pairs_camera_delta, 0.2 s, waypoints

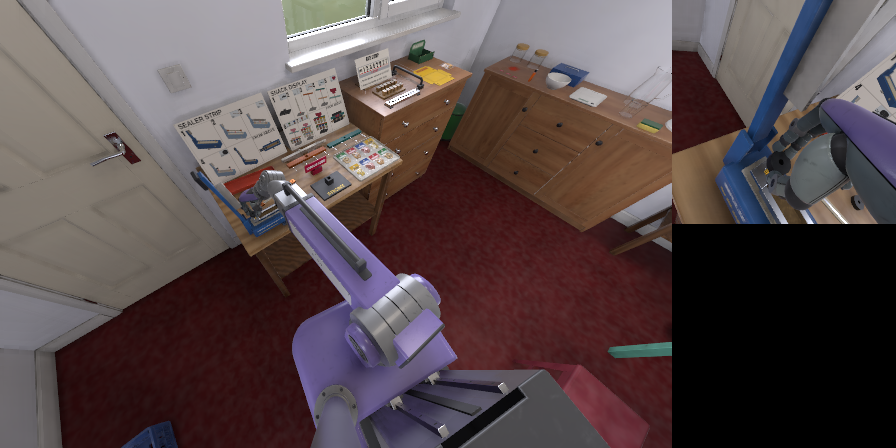R -332 -43 892, -9 62 78, -92 -34 16, 20, tips 14 29 122, 23 65 122, 7 65 123, -8 29 65, -17 31 57. Base. Camera 831, 0 -55 -84

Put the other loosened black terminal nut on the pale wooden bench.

position x=+0 y=-3 z=-4 rotation rx=+0.0 ry=+3.3 rz=+5.0 grip=-15 thumb thumb_x=+1 thumb_y=+14 thumb_z=-4 index index_x=-1 index_y=-6 index_z=-1 middle middle_x=+0 middle_y=-7 middle_z=-2 ring ring_x=+0 ring_y=+0 ring_z=-1 little little_x=+0 little_y=+1 little_z=+0 | base forward=+0 left=+0 turn_left=+0.0
